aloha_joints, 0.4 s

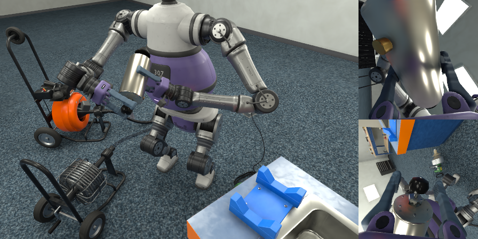R joints 60 3 -44 73 -91 87 55, 502 95 154, -28 74 -61, -12 -66 -74, 76. L joints 19 45 -59 130 -115 -28 88, 382 47 214, 51 -69 52, 13 66 74, 91. Torso joints 144. Camera 955 587 575, -68 -43 -59, -50 87 -5
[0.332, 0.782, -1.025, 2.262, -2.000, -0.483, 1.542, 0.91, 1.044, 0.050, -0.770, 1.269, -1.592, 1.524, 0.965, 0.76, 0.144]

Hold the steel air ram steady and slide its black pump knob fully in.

[0.300, 0.782, -0.987, 2.278, -1.974, -0.481, 1.481, 0.81, 1.078, 0.093, -0.739, 1.282, -1.550, 1.572, 0.973, 1.00, 0.144]
